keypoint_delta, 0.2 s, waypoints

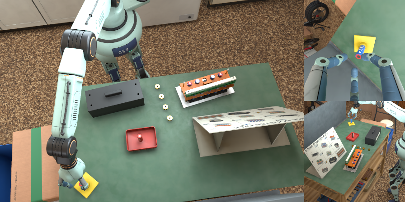R -328 988 68, -4 92 -39, 91 20 37, 40, tips 0 -28 147, 24 14 147, -24 14 147. Base. Camera 1097, -3 92 39, 100 3 0

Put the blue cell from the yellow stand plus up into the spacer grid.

R505513500504502501496500498t500503499i497498499m503498499 B500500500
